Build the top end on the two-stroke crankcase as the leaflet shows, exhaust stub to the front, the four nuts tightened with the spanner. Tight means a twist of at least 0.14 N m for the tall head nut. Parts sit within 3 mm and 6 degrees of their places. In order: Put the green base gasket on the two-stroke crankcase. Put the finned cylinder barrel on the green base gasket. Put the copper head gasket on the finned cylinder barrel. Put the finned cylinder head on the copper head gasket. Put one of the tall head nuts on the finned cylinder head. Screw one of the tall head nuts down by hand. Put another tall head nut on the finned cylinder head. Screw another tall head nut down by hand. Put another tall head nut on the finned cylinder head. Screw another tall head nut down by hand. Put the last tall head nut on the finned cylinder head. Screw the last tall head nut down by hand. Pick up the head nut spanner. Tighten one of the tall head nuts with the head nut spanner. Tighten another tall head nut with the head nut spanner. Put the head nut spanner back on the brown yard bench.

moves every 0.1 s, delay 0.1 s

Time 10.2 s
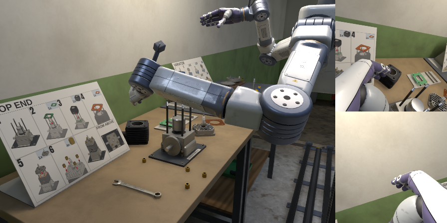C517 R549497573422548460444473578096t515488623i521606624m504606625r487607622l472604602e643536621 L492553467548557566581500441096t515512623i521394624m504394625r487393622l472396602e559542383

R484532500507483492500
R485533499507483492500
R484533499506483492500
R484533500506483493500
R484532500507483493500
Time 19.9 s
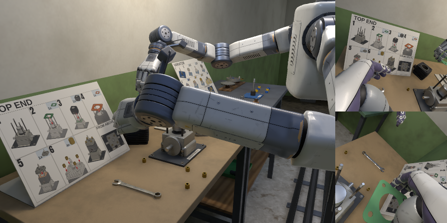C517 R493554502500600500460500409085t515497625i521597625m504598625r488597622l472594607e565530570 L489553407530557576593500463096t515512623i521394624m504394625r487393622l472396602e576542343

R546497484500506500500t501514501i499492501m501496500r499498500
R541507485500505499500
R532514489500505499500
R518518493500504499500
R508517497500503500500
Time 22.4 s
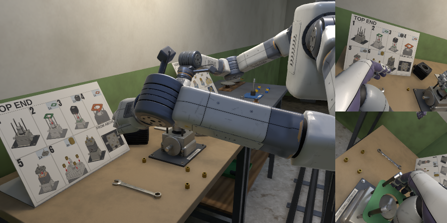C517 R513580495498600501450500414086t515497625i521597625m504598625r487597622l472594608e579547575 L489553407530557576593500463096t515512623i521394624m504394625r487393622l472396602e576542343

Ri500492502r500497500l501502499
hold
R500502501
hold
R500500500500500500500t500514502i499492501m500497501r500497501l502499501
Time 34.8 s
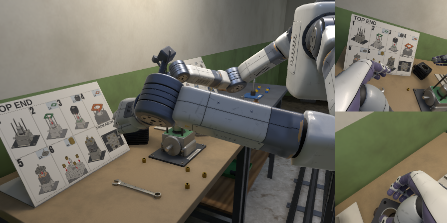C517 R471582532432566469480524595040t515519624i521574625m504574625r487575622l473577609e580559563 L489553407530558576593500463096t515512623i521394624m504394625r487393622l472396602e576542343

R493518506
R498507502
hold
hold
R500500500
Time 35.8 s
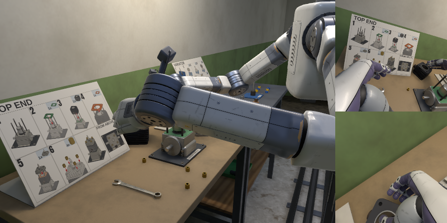C517 R469594534432566468479524595040t515519624i521574625m504574625r487575622l473577609e581562561 L489553407530557576593500463096t515512623i521394624m504394625r487393622l472396602e576542343

R501517500
R500511501
hold
R500501500
hold
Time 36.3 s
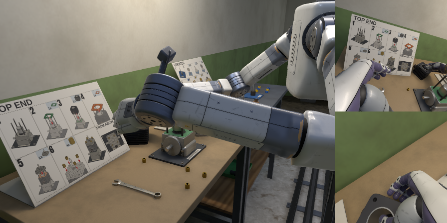C517 R469600534432566468479524595040t515519624i521574625m504574625r487575622l473577609e582563561 L489553407530557576593500463096t515512623i521394624m504394625r487393622l472396602e576542343

hold
Rt500505500i500495500m500496500r500495500l500496500
hold
Ri500495500m500496500r500495500l500496500
Rt500504500i500495500m500496500r500495500l500496500
Ri500495500m500496500r500495500l500496500
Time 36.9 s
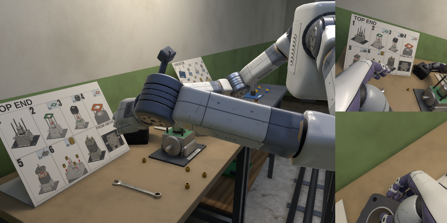C517 R469600534432566468479524595030t515524624i521568625m504570625r487569622l472572609e582563561 L489553407530557576593500463096t515512623i521394624m504394625r487393622l472396602e576542343

Rt500503500i500495500m500496500r500495500l500495500
Rt500504500i500499500m500496500r500497500l500495500
Rm500496500r500500499l500495500
Rt499504500i500501500m500501500l500494500
Rt500511497i500492498m500497499r500497499l500496500
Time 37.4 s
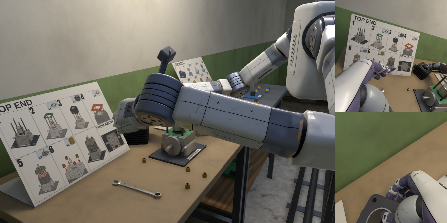C517 R469600534432566468479524595023t516529624i521566626m504566625r487566621l472564610e582563561 L489553408530557576593500463096t515512623i521394624m504394625r487393622l472396602e576542343

Rt502523491i500485495m500493497r500497499
Rt503532486i499479493m500488496r501496499l501498499
Ri499481493r501495499
Ri499480493m501489496l500497499
Rl500498500
hold
Rt503531486i499481493
hold
R500494499
R500483499499499500500
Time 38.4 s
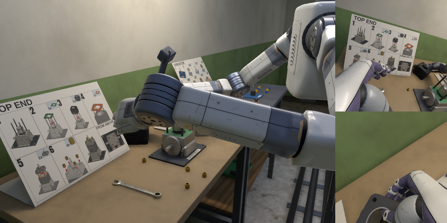C517 R469600534432567469480523595018t516532623i521564625m504565625r488565621l472562609e582563561 L489553407530557576593500463096t515512623i521394624m504394625r487393622l472396602e576542343

R502467497
R505449495t506531486r500494498l501496499e494487510
R511438490t508532486i499484494e492485510
R513436487e490485508
R513437486e488485504
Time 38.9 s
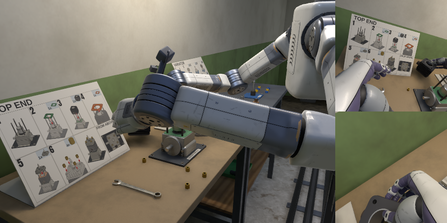C517 R472581531433567469479523595018t513531624i521562625m504565625r487566621l472563609e579558564 L489553408530557576593500463096t515512623i521394624m504394625r487393622l472396602e576542343

R512438487499500500500e486483502
R513438486e485481500
R514438486e483480498
R514438485498499501500t508532485i499483494l500497499e482478497
R514438485498497500500e482477496
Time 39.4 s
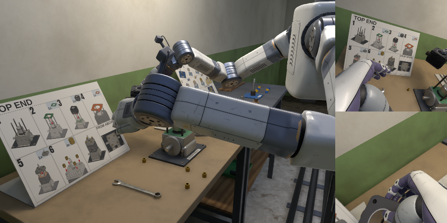C517 R478553525433567469479523595018t513531624i521562625m504565625r487565621l472563609e571549564 L489553408530557576593500463096t515512623i521394624m504394625r487393622l472396602e576542343

R513448486499493500500e487480500
R512464488499487500500e497487508
R511481491499482500500
R509490493498480500500t509532485
R508495494498479500500
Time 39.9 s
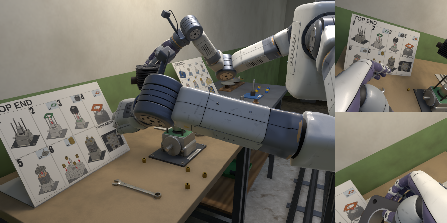C517 R483536518440568457461523589018t514531624i521563625m504565625r487565621l472563609e570544567 L489553407530557576593500463096t515512623i521394624m504394625r487393622l472396602e576542343

R508497493498479500500
R508497493499479500500
R508496493499480500500
R507496493499480500500e508498512
R507496493498480499500e506497510
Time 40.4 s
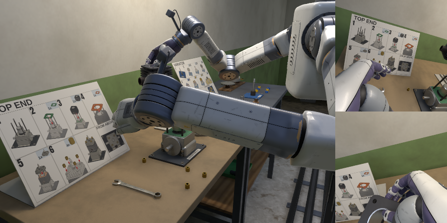C517 R487536513459567438432523570018t514531624i521563625m504565625r487565621l472562609e575545573 L489553407530557576593500463096t515512623i521394624m504394625r487393622l472396602e576542343

R507497493498479499500e505498508
R507496493499479499500e504498506
R506497494499484500500e502498504
R504496497499492500500e501498502
R502497499499498499500e500499501
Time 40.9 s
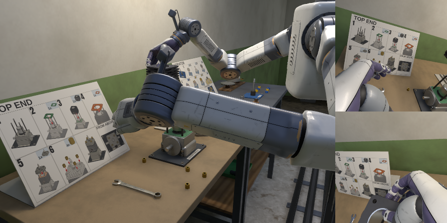C517 R490535509481567428413523544018t515531624i521563625m504565625r487565621l472562609e577544575 L489553408530557576593500463096t515512623i521394624m504394625r487393622l472396602e576542343

Re499498500
hold
R501497501499500498500t510532485m500490496l501498500
hold
R503497499499496498500
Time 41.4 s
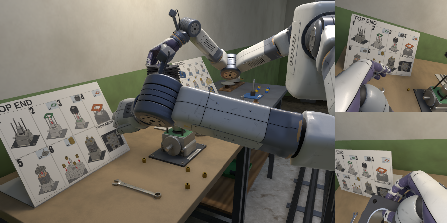C517 R490536509482567428413524544018t515531624i521563625m504565625r487565621l472562609e577544575 L489553408530557576593500463096t515512623i521394624m504394625r487393622l472396602e576542343

R505497495499488499500
R506496492499482499500
R506496492499480499500
R506496492499480499500
R507497492499480499500
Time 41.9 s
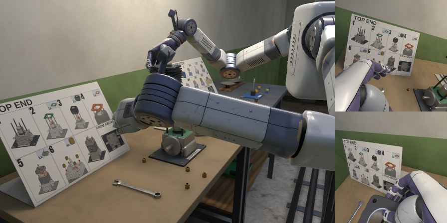C517 R493536506500567425405524521018t515531624i521563625m504565625r487565621l472562609e575543574 L489553408530557576593500463096t515512623i521394624m504394625r487393622l472396602e576542343

R507497491499480499500
R507497491500480499500
R506497491500479499500
R506497491500479499500
R506497490500480498500
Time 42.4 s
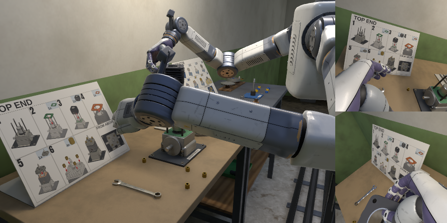C517 R497536502526566430404524487018t515531624i521563625m504565625r487565621l472562609e571541570 L489553408530557576593500463096t515512623i521394624m504394625r487393622l472396602e576542343

R507497490500480498500
R507496490500480499500
R507497490500480499500
R506497489500480499500
R506497489501480499500e486486484
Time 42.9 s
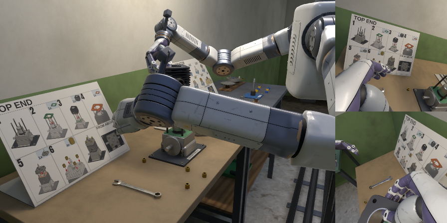C517 R500536497549566443414524454018t515531624i521563625m504565625r487565621l472562609e564537563 L489553408530558576593500463096t515512623i521394624m504394625r487393622l472396602e576542343

R507497489501479499500e487480488
R507496490501479499500e487477488
R507496490501480499500e488474489
R507497489501480499500e487472487
R507497488501480499500e488475483
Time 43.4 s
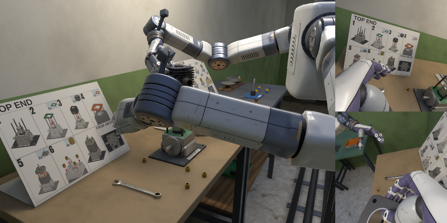C517 R504535492565566464436524427018t515531624i521563625m504565625r487565621l472562609e557527557 L489553408530557576593500463096t515512623i521394624m504394625r487393622l472396602e576542343

R507497489501480499500t511532485l500498500e487474480
R507499489501481499500e489479478
R507505491501483499500e491485479
R506512493502487499500e494493485 Le500501501
R503517496502493499500e498496492
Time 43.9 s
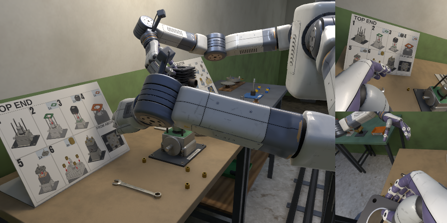C517 R508538488574566487463524410018t516531624i521563625m504564625r487564621l472562609e552519548 L489554407530557576593500463096t515512623i521394624m504394625r487393622l472396602e576542343

R501514499
R500506500
R500499500501500500500
R501497500
hold
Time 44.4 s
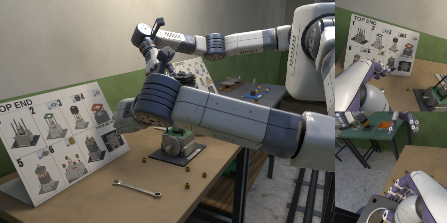C517 R508543487574566490466524409018t516531624i521563625m504564625r487564621l472562609e552520547 L489553408530557576593500463096t515512623i521394624m504394625r487393622l472396602e576543343

R501497500
R500500500
R500502500
R500503500501501499500t509532486i499482493
R500503500
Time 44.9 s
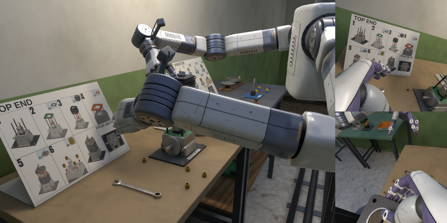C517 R508544487574566490466524409018t516531624i521563625m504564625r487564621l472562609e552521547 L489553408530557576593500463096t515512623i521394624m504394625r487393622l472396602e576543343

R500503501
R500503500501500499500
R501502500
R501502499
R501502500
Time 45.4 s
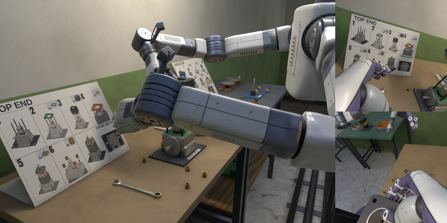C517 R508547487575565489466524409018t516531624i521563625m504564625r487564621l472562609e553522547 L489553408530557576593500463096t515512623i521394624m504394625r487393622l472396602e576543343

R500502500
R500501500
hold
hold
R501497500
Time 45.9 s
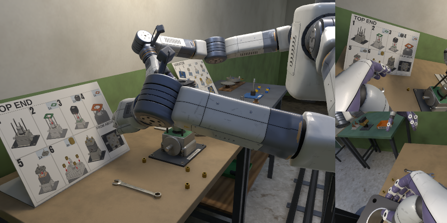C517 R508549487575566489466524409018t516531624i521563625m504564625r487564621l472562609e553523547 L489553407530557576593500463096t515512623i521394624m504394625r487393622l472396602e576543343

hold
R501499500
R501504500
R501511500
R500517500
R500520500
R500521500
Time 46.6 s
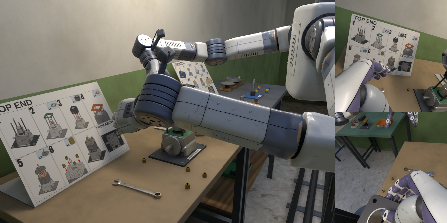C517 R508555487575566489466524409018t516531624i521563625m504564625r487564621l472562609e553527546 L489553407530557576593500463096t515512623i521394624m504394625r487393622l472396602e576543343

R501521500
R501521500
R501521500
R500521500t508532486
R501521500e503506495
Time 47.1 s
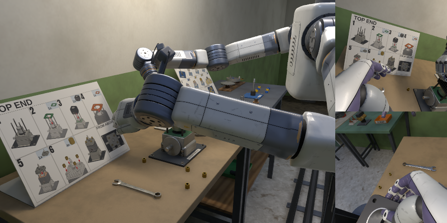C517 R508567487575566489466524409018t516531624i521563625m504564625r487564621l472562609e554532544 L489553407530557576593500463096t515512623i521394624m504394625r487393622l472396602e576543343

R501520500e502505495
R500518500e502504494
R500515500e501504494
R500510501e501502495
R501504501e501500497
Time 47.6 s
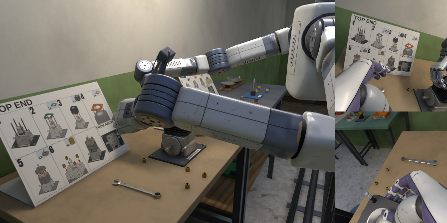C517 R508577487575565489466524409018t516531624i521563625m504564625r487564621l472562610e555535542 L489554407530557576593500463096t515512623i521394624m504394625r487393622l472396602e576543343

Re501499499
hold
R501500500
hold
hold
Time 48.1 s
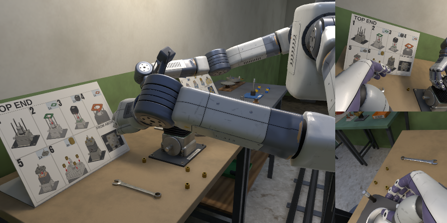C517 R508578487575566489466524409018t516531624i521563625m504564625r487564621l472562609e555535541 L489553407530557576593500463096t515512623i521394624m504394625r487393622l472396602e576542343

R500497500
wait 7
Rt507531486r501494498
R501500500500500500500t504521492i499488496m500494497r500496499
R502501500t501505499i500497500m500498500r500499500l500499500
R502502500t500499500i500502500m500502500r500502500l500502500
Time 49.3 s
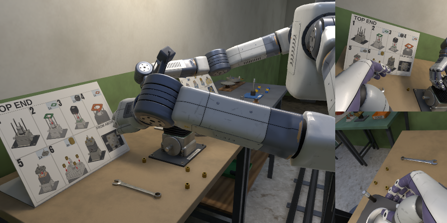C517 R508578487574566488465523409019t516530624i520563625m504565625r487564621l472561609e555536542 L489553407530557576593500463096t515512623i521394624m504394625r487393622l472396602e576542343

Rt500497500i500504500m500504500r500504500l500503500
Rt500493500i500506500m500507500r500506500l500508500
Rt500490500i500509500m500509500r500509500l500513500
Rt500490500i500506500m500505500r500505500l500510500
Rm500501500l500506500
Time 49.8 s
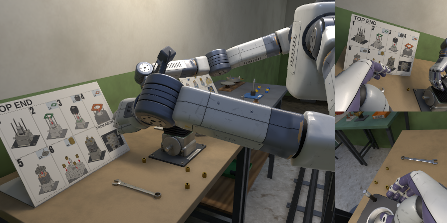C517 R508578487575565489466524409038t516520624i521573626m504574625r487573621l472574610e555536542 L489553407530557576593500463096t515512623i521394624m504394625r487393622l472396602e576542343

Rt499496500
Rt499501501
R500497500t500503501
R500489500t500504500
R500479500t500504500
R500470500t500502500
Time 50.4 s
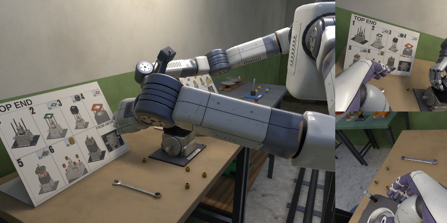C517 R508576487575565489466524409038t515520625i521573626m504573625r487573621l472575610e555535543 L489553407530557576593500463096t515512623i521394624m504394625r487393622l472396602e576542343

R500465501
R500467501
R500472500t500499500
R500477500
R500484500
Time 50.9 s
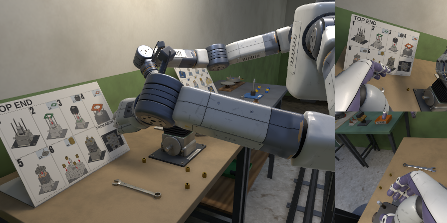C517 R508560487575566489465524409037t515521625i521573626m504573625r487573621l472575610e554529546 L489553407530557576593500463096t515512623i521394624m504394625r487393622l472396602e576542343

R500491500
hold
hold
hold
R500497500e499494501 L500497500
R500491500e499488501 L500491500e500491500
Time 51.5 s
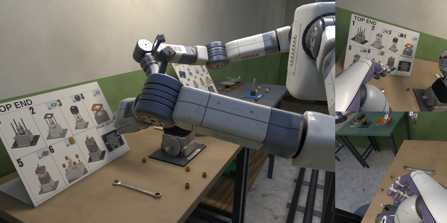C517 R508557487575565489466524409037t515520625i521573626m504573625r487573621l472575610e554528546 L489553407530557576593500463096t515512623i521394624m504394625r487393622l472396602e576542343

R500483500e500482501 L500483500e500484500
R500477500e500478500 L500477500e500478500
R500472500e500474500 L500471500e499474499
R500472500e500474500 L500472500e500474499
R500475500e500476500 L500475500e500476500
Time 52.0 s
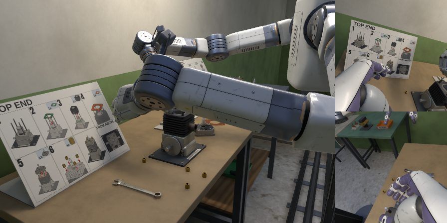C517 R508546487575566489465524409037t515520625i521573626m504573625r487573621l472575610e553517546 L489542407530558576593500463096t515512623i521394624m504394625r487393622l472396602e575531343

R500476500e500476500 L500477500e500477500
R500477500e500477500 L500477500e500477500
R500477500e500477500 L500477500e500477500
R500477500e500477500 L500477500e500477500
R500480500e500478500 L500480500e501478500
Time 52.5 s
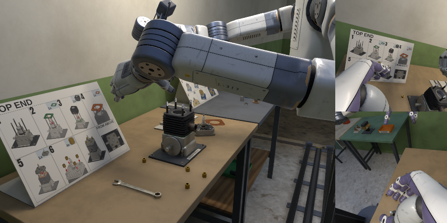C517 R508534487575565489466524409037t515520625i521573626m504573625r487573621l472575610e553505546 L489531407530557576593500463096t515512623i521394624m504394625r487393622l472396602e575520343

R500485500e501481499 L500485500e501481501
R500493500 L500493500
R500498500 L500498500
hold
hold
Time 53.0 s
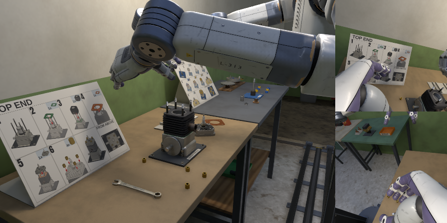C517 R508530487575565489466524409037t515520625i521573626m504573625r487573621l472575610e554500546 L489526407530557576593500463096t515512623i521394624m504394625r487393622l472396602e576515343

hold
hold
R506504510499498504500t500490500i500510500m500511501r500511500l500510500
R512510520499496508500t500478500i500522500m500522501r500517501l501518498
R519517532499493511500t500470499i500531499m500525502r501525501l499523494
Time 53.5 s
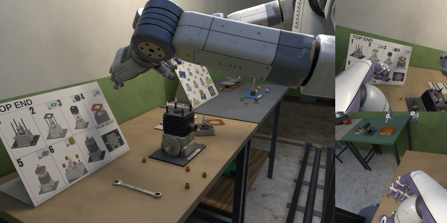C517 R510531491571569490467522408057t515511625i521583626m504583626r487583622l472585610e556502552 L489526407530557576593500463096t515512623i521394624m504394625r487393622l472396602e576515343

R523519539498492513500m500523499r500521500l500516494
R526521544498491515500t500487498r500513499l499512494e531515549
R527522544498491516500r500509499l500505498e535513548
R528522544498491516500l500502499e538512545
R527523543498491516500r500503500l500501500e540512541
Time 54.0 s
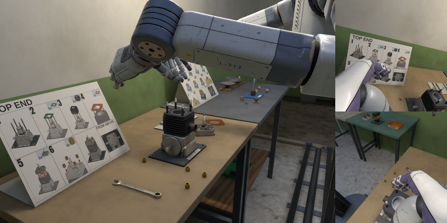C517 R523543512552585498477512403096t515488623i521604625m504606625r488606622l472604603e572510574 L489525407530557576593500463096t515512623i521394624m504394625r487393622l472396602e576515343

R526522543498491516500
R526523544498491516500
R527523545498490516500
R527523544498490516500
R528523544498491516500
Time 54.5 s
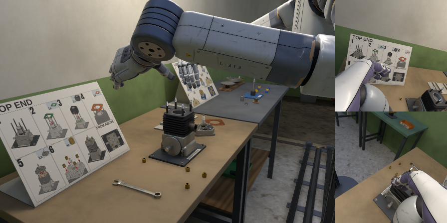C517 R535555534525597501491504400096t515488623i521604625m504606625r488607622l472604602e595514591 L489525407530557576593500463096t515512623i521394624m504394625r487393622l472396602e576515343

R527524544498491515500
R527526544498492514500
R525528542498493512500e545492517
R523532540499495509500e538492513
R522536538500496506500
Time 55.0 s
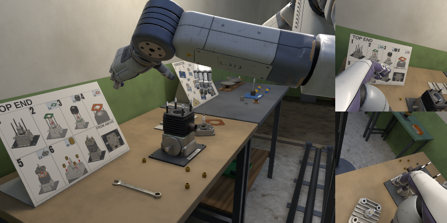C517 R548568555502600500503500400096t515488623i521604625m504606625r488607622l472604602e619512601 L489525407530557576593500463096t515512623i521394624m504394625r487393622l472396602e576515343

R520540536
R519540534
R518542533500500500500
R518541532
R517539531
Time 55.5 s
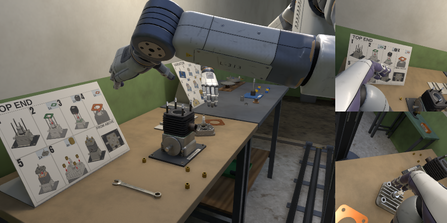C517 R558589573500600500505500400096t515488623i521604625m504606625r488607622l472604602e628513601 L489525407530557576593500463096t515512623i521394624m504394625r487393622l472396602e576515343

R516536528
R513530524
R511524519
R506513510
hold
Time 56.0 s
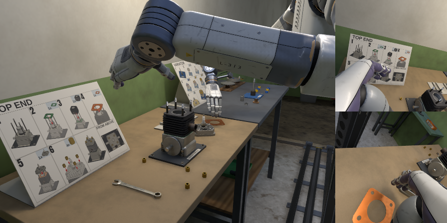C517 R564603583500600500505500400096t515488623i521604625m504606625r488607622l472604602e629517600 L489525407530557576593500463096t515512623i521394624m504394625r487393622l472396602e576515343

R500500500
hold
hold
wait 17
R500512500
R499523500
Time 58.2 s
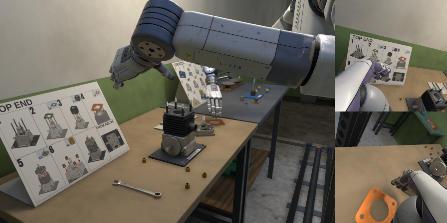C517 R564603583500600500505500400096t515488623i521604625m504606625r488607622l472604602e629518599 L489525407530557576593500463096t515512623i521394624m504394625r487393622l472396602e576515343

R500527499
R499521499e492509494
R500513499e494504497
hold
hold
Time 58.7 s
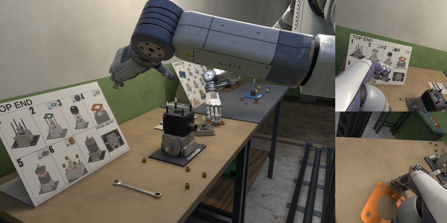C517 R564613583500600500505500400096t515488623i521604625m504606625r488607622l472604602e626522597 L489525407530558576593500463096t515512623i521394624m504394625r487393622l472396602e576515343

R500500500
hold
hold
R500501500
R500504500
R500506500
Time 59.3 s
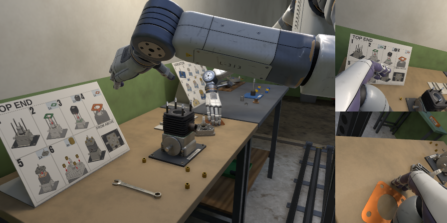C517 R564613583500600500505500400096t515488623i521604625m504606625r488607622l472604602e626522596 L489525407530557576593500463096t515512623i521394624m504394625r487393622l472396602e576515343

R500509500
R501509500
hold
R501508500m499501502
hold
hold
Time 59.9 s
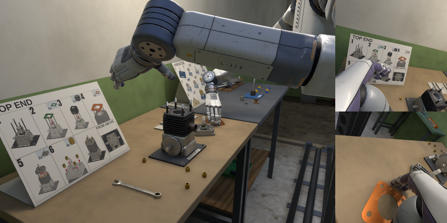C517 R563614583499600498505498400096t515487623i521604625m504606625r488607622l472604602e625523596 L490525407530557576593500463096t515512623i521394624m504394625r487393622l472396602e576515343

Rm499501502
Rt500515502i500491501m499489501r500490500l501493504
Rt500517502i500488501m500487501r500488500l501491505
Rt500516501r500489500
Rt500515501m500486501r500489500l500491504
Rt500513501i500491500m500487501r500490500l500491503
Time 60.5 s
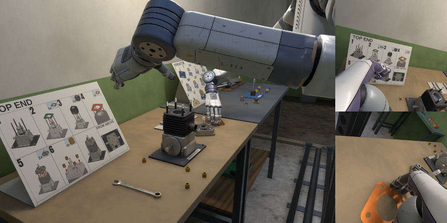C517 R563613583499600499505499400085t515497624i521595626m505600625r488595622l473596607e625523596 L490526407530557576593500463096t515512623i521394624m504394625r487393622l472396602e576515343

Rt500500501i500501500m499487501r500496500l500496502
R502508502t500502500i501500500m499491501r500501500l500498500
Rt501513501i500496501m500498501l500503499
Rt501517500i500493501m500499501
R501509503t501513501i500495501m500499501
